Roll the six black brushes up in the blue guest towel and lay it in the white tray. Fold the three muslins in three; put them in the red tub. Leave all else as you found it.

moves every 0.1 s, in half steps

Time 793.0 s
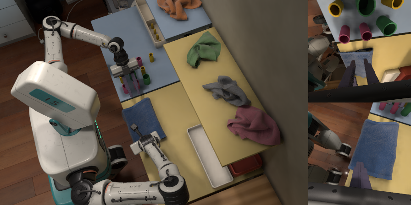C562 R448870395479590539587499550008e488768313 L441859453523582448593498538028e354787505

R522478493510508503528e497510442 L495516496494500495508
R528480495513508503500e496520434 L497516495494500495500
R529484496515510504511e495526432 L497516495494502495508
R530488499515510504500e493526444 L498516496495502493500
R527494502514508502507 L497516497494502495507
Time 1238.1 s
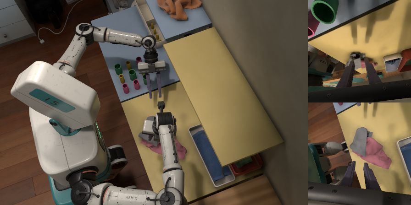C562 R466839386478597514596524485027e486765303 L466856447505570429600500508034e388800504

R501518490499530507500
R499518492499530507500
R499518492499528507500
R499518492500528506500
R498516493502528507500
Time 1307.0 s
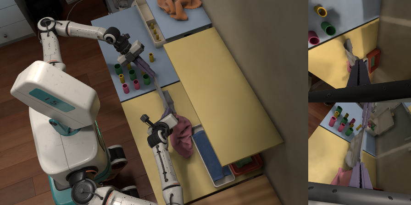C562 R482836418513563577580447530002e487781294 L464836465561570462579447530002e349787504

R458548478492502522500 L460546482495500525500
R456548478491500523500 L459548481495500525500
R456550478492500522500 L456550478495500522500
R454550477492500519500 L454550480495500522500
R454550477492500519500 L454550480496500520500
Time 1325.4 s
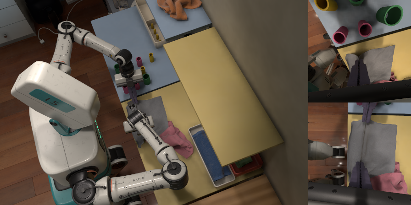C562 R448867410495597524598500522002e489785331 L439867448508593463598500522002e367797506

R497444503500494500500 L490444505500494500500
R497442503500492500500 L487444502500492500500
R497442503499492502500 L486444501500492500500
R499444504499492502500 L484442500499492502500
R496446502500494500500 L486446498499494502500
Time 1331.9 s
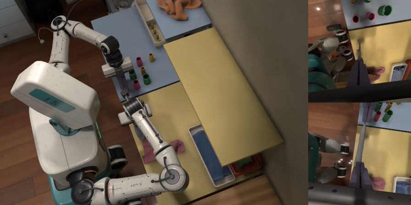C562 R447836406492597522594500534002e489772325 L434835442513593464594500534002e364788507

R489500522 L489500525
R492500519 L492500519
R494498516 L494500516
R497498510 L497500510
R498500506 L498500506
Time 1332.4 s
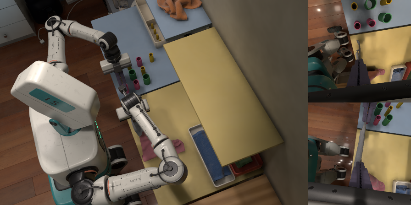C562 R445836411492597522594500534002e488771331 L432835447513593465594500534002e358788506

hold
hold
hold
hold
hold
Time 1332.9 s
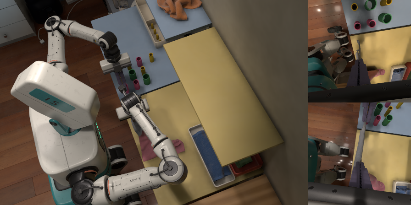C562 R445836411492597522594500534002e488771331 L431835448513593465594500534002e358788506

hold
hold
hold
hold
hold
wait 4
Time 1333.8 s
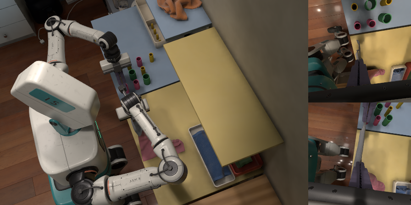C562 R445836411492597522594500534002e488771331 L432835448513593465594500534002e358788506

R502502501502500501500 L502504501
R502508501500500503500 L503508503499500504500
R506516502498500506500 L506516502496500507500
R510522503497500510500 L510522503498498509500
R516528506495500512500 L516528506497498510500
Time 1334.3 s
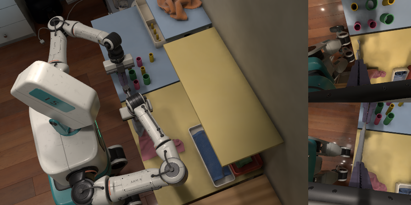C562 R446840412486597521594506534002e488775331 L433839448508593463594506534002e361789507

R522534505495500512500 L520532507497500513500
R526536509497500513500 L528536511496500515500
R532536512496500515500 L532538512496500515500e546512502
R538538514496500515500 L538538514495500512500
R541538514495500512500 L541538517497500510500
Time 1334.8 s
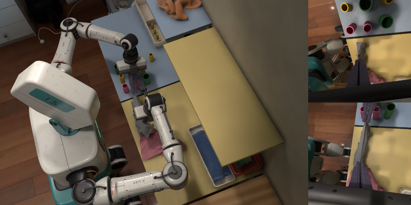C562 R455850415473595516592520533002e489785331 L442849451496591458592520533002e374793507

R541538514497500510500 L540538515498500512500
R541538514497500510500 L540538515498500512500
R541536514496500507500 L541536514498498509500
R538534514 L538534514
R536528513 L535528514
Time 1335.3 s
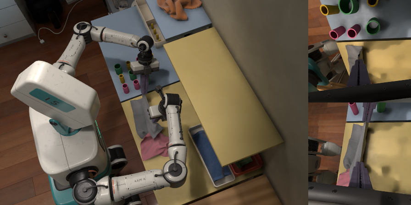C562 R466860419467593513590527533002e488793334 L453859455489589456590528533002e387798505

R532524512e497504513 L532524512501500496500
R528520511503500497500 L528520511
R523514507502500494500 L522514508501500496500
R516510506 L516510506503500497500
R507506504 L509506505503500497500
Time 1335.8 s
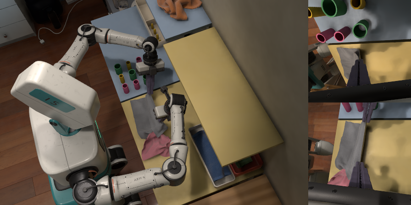C562 R472864421469594514591525533002e488794336 L459864458491590457591525533002e391800503

R500502500501500496500 L502502501502500494500
R495500496503500490500 L494500498502500491500
R491500495507500482500 L488500495506500484500
R485500496508500478500 L484500494508500478500
R480500493509500474500 L478500495509500474500
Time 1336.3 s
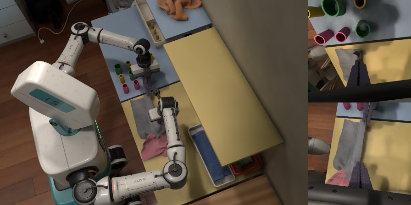C562 R469865420483597520594509534002e489792333 L456864457505592462594509534002e384799505

R474500491509500471500 L474500494510500469500
R471502488510500469500 L469502490510500469500
R469506487509500471500 L466506487511500472500
R466510487509500474500e498482512 L465510489509500474500
R465514489508500475500 L465514489508500475500
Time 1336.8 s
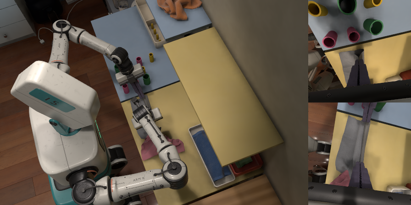C562 R461866417510595529592480533002e489786332 L448865454530591471592480533002e363795506

R466516487508500478500 L467516490507500477500
R468518488507500480500 L468518488507500480500
R471520488507500482500 L469520490507500482500
R472520489504500485500 L471520491506500487500
R475520492503500490500 L477518491503500490500
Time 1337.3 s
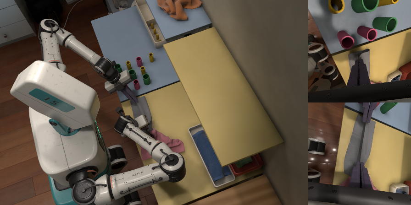C562 R452871414525590535587463532002e487789339 L439870450545586476587463532002e349789504

R480518493502500491500 L480518493504500493500
R484516494 L484518494501500496500
R487514494500500497500 L487514497500500497500
R493508496 L493510499
R494506498 L497506500
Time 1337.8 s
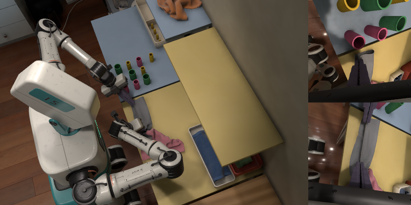C562 R449875413529589536586460531002e485792343 L436874449548585477586460531002e346788503

hold
R500502500501500498500
hold
L499500502501500498500
hold
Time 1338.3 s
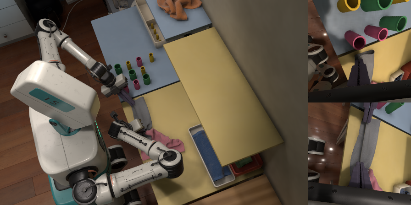C562 R449875413529588536586459531002e485793344 L436874449548585477586460531002e346788503

hold
L500500500
hold
R498500499 L500500500500502500500
R497500497500502500500 L498500499
R493500496500506500500 L498500499500504503500
R488500495500506500500 L497500497499506504500
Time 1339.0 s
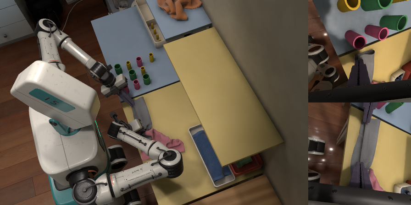C562 R448875412530589536587459529002e485794345 L435874449547585476587460530002e346788503

R488500495500506500500e496498515 L498500499499506504500
R493502496500506500500e493500515 L498500499500506503500
R494500498500504500510 L498500499499504502510
R498500499500502500508 L500500500499500502508
R498500499499500502511 L499500502500500500511
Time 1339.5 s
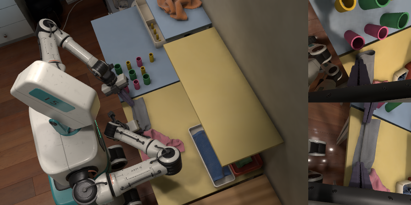C562 R446875412531589535588459526002e484794347 L435875449544586474589463527002e346788503

L499498502500500500500
R500498500499500502506 L498498499500500503506
L498498499499500504500
R498498499499500504503 L497498497499500504503
R496498499 L497498497499500504500
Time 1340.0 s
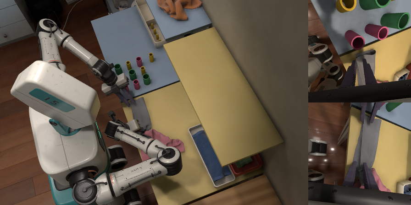C562 R445875411529590534589462526021e484794346 L434874449542587473590465527021e347788503

R493496499499500507500 L494496498498500506500
R488494498497500510500 L491494498498500509500
R487492497495500512503 L490492499498500512504
R490490497497500513500 L488490498496500515500
R494486498497500513500 L491488498496500515500
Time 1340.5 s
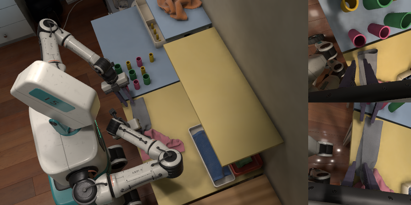C562 R443873411521593531592471527024e485793343 L432872448533590471593474528025e348789504

R497480497496500515500 L494484498497500513500
R498472499497500513500 L496478499495500512500
R498468499497500513500 L497476500495500512500
R500468497497500510500 L497476500497500510500
R501470498497500510500 L498478499497500510500
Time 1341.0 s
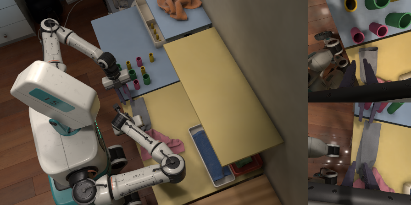C562 R442866410509596528594483528024e488789338 L431866448523592468595486529025e350789504

R500478500 L500484500498500509500
R500490500
hold
R500500500499500502500 L500500500
hold
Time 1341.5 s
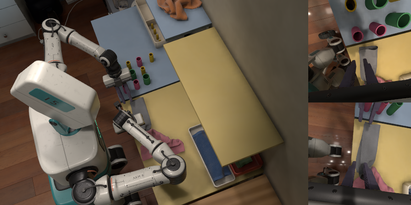C562 R442863410506596527595486528024e488788337 L431864448520592467595490529025e352790505

hold
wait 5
R501500498
R502498494500502500500 L503498497
R503498490500504500500 L507496495499502502500
R505498488499508502503 L510494495499502502503
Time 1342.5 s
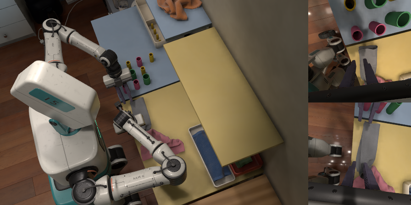C562 R443862409506596527595486527024e488788335 L431864447519592466595490528025e353791505

R507496485497510503500 L511494493499502502500
R508496481499512504500 L513492490497502503500
R511494478499514504500 L519492487496502505500
R512494473498516506500e505492475 L520490486
R512494471496518505500 L523490483497502503500
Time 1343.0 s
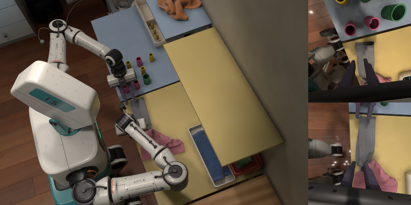C562 R445861403506597524598491515027e489787330 L436862444516592464596494527028e360794506

R513494469496520505500 L526488482496502505500e544508503
R516494466496522507500 L529488478496504505500
R517494465496524507503 L531488476497504503500
R515496463498526506500 L533490473497504503500
R514496465498526506500 L535490472496504502500
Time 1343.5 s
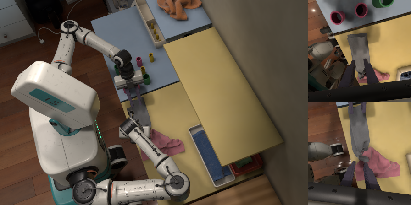C562 R449860394505598520600496493027e490786320 L444859438511591461597498524028e373797506

R515496463498526506500 L538492467496504502500
R515496463496528505500 L541494467496506502503
R514498465497530503500 L543494465497506500500
R514500468497530503500 L543496465497506500500
R514500468496530502500 L542498463497506497500
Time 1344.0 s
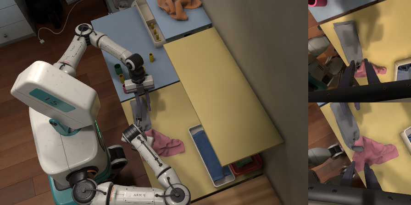C562 R453859385506598517595500470030e490787310 L454857430508590457598500519031e390801503

R514500468496530502500 L544500461497506497500
R512500471496530502500 L544502461497506497500
R511502472496530502500e500496479 L545502459498506496500
R511504472497530500500e497496482 L543502458497506495500
R509504474499528502500e496500480 L543502458497506495500
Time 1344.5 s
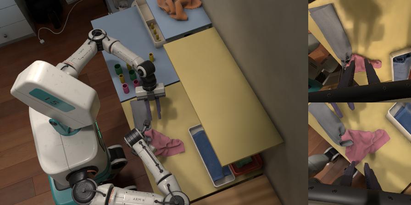C562 R457859376509599512581500441030e489786304 L467857418507589454599498512031e405804497

R509504477499528502500e497500479 L543504458498506493500
R510504479499526502500 L541504458499506492500
R507504482497524503500 L538506461498506493500
R504504483497524503500 L537504463498506493500
R504506485497522500500 L533506468498506493500
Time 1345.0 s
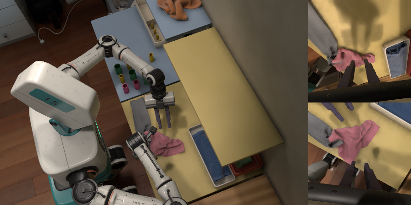C562 R459860371509599508564500423030e489787300 L478859407509587452600493506031e416807489

R504506485497518500500 L530504471498506493500
R503504490499516502500 L526504472498504493500
R502504491499514502500 L524504475498504493500
R501502493500512500500 L518504481
R502502494500510500500 L514504486500502497500
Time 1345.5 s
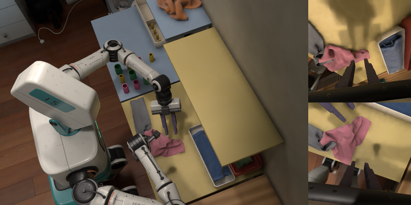C562 R460861368509599505552500415030e488788298 L485860400512586451599488502031e421808484

L509502489500502497500
R501502498500502500500 L506502492
R500502500500502500500
hold
hold
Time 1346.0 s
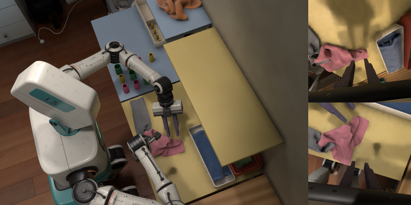C562 R460862368509599505549500413030e488788298 L486860399512586450599486501031e423809483

R497502503500502500500
R495508509501504498500
R490516518503508497500
R485522524502510494500
R482528527504512493500
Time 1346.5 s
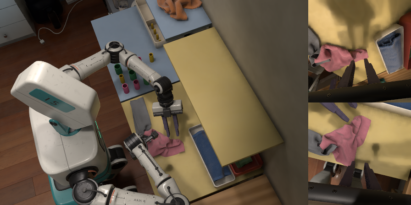C562 R457866372513599506543500410030e489791304 L486860399512586450599486501031e423809483

R484532528504514493500
R486534525504514493500
R489532522502512494500
R489530517502510494500
R492526512504510495500
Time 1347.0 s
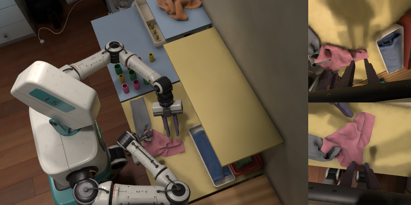C562 R454874378520598507532500405030e490798316 L486860399512586450599486501031e423809483

R496522507503508497500e497510519
R496518505501506498500e498506514
R497512503e498506509
R499506502e499508504 Le500494500
R500506500500500500500 L500500500
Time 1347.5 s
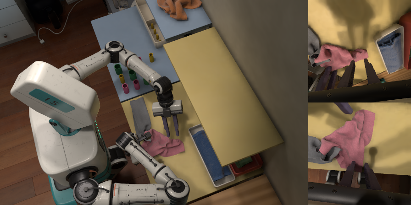C562 R453877379521597507529500404030e489801319 L486860399512586450599486501031e423808483

hold
hold
R500506500
R499506502498500499494
hold
R500506503499500502490
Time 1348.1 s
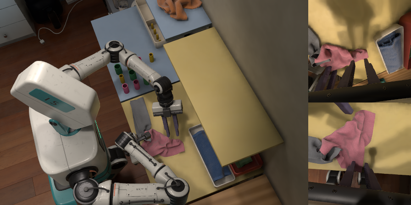C562 R453877379522597507528500404029e489801320 L486860399512586450599486501031e423808483

R500506503
R499506502499500502490
hold
R500506500498500499494
hold
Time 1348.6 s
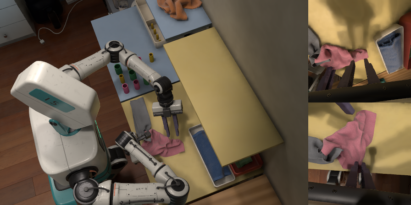C562 R453877380522597507528500404011e489801320 L486860399512586450599486501031e423808483

R500506500500500500497
R499506502
R499506502499500502496
R499506502
R499506502500500500495
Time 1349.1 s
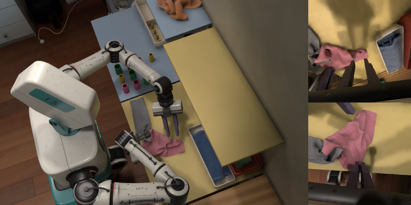C562 R453877380522597507528500404003e489801321 L486860399512586450599486501031e423808483

R500506503500500500495
hold
R499506502
hold
hold
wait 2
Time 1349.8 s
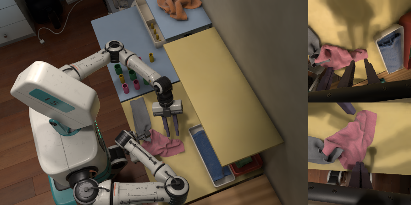C562 R453877380522597507528500404002e489801321 L486860399512586450599486501031e423808483

L501502498500504500500
L503502497503508500500
L505504491509512502500
L508506488512518502500
L506508490512518502500
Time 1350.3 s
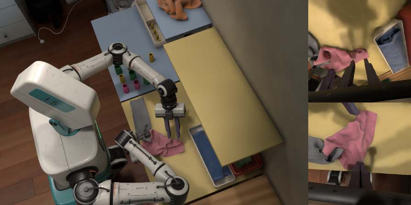C562 R453877380522597507528500404002e489801321 L487861397506589455599488489031e427807479

L506508492510516501500
L505506491510516501500
L506506490510516501500
L506506490510518501500
L506508490511520499500
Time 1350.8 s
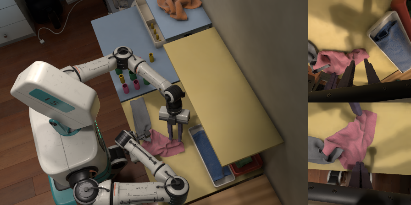C562 R453877380522597507528500404002e489801321 L489863394499592462596490474031e434804471

L506510490511520499500
L506508490511520499500
L508508491511522499500
L506508490511522499500
L506510490510522498500
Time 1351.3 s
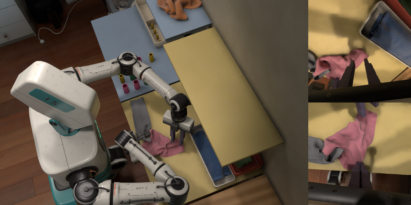C562 R453877380522597507528500404002e489801321 L490865391493596474588494453031e440802461

L506510492511522496500
L506510492511522496500
L505508491508524496500
L505508491508524496500
L506510492508524496497
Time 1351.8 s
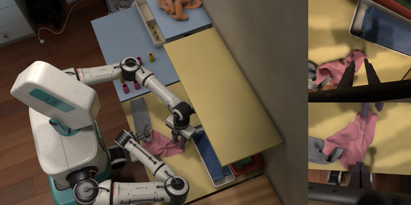C562 R453877380522597507528500404002e489801321 L492868389491598484575496434031e444800453

L506510492508524496500
L505508494508524496500
L505508494507526495500
L506510492507526495500
L505512491508528494500
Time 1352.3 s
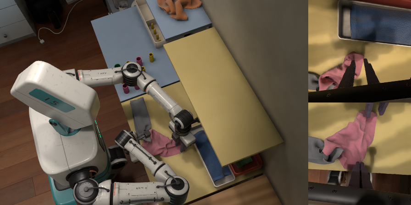C562 R453877380522597507528500404002e489801321 L493870387492599493556499417028e446799445

L506516492508528494500
L505518494505522494500
L502520494504514495500
L501520496503508497500
L501518498500504497500
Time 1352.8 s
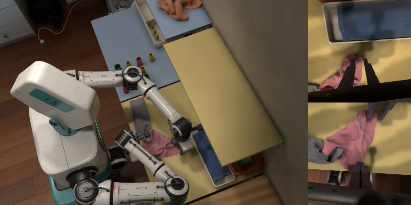C562 R453877380522597507528500404002e489801321 L494875385496600499543501410028e446800441

L503516500
L502514501500502500500
L500510500
L500506500
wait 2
L499502502500500500496
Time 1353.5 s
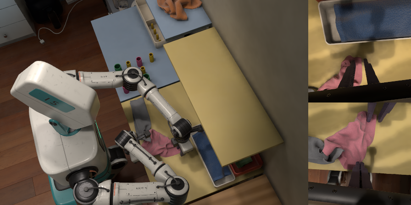C562 R453877380522597507528500404002e489801321 L494878385497600499542500409028e446801441

L499502502500500500492
L500502503
L499502504500500500488
L499502504
L499502504500500500496
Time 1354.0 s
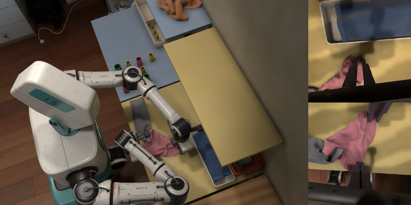C562 R453877380522597507528500404002e489801321 L494878386497600499542500409016e446801442

hold
L499502502500500500497
L497502503
L499502504500500500497
hold
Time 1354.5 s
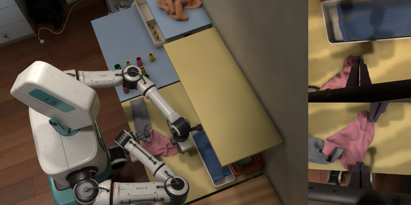C562 R453877380522597507528500404002e489801321 L494877387497600499542500409004e446801443

L499506504
L498506506
hold
hold
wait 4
R501506498 L500504503
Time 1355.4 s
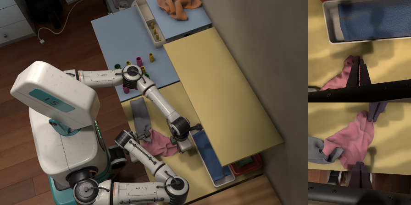C562 R453877380522597507528500404002e489801321 L494878387497600499542500409004e446801444

R502504494499498502500 L499500502
R505502488 L497496500
R508498481499496502500 L497492500
R509492477 L497486500
R511488475499494502500 L494480498500498500500
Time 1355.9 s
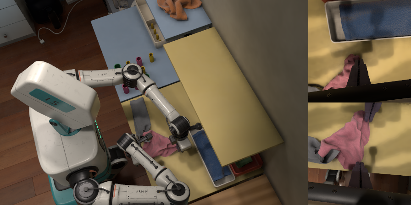C562 R454876376520598507530500405002e489800316 L493875387497600499542500409003e446800444

R511484475499492502500 L493472496500496500500
R511480475499490502500 L493468496499496502500
R510478479500486500500 L491466495499494502500
R507476485500484500500 L488462498500492500500
R503472490500480500500 L485456505496486499500
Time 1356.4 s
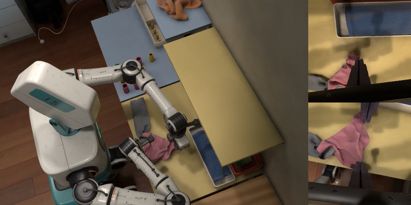C562 R457870371519598509542500409002e489795306 L490865386497600498548499412003e446795446

R502466494500476500500e499464476 L480452512493480499500
R501464498498472499500 L474450518490476499500
R501464498497470500500 L472448521488472498500
R500466503499470502500 L472450526491470498500
R500468506499470502500 L471452528494472500500
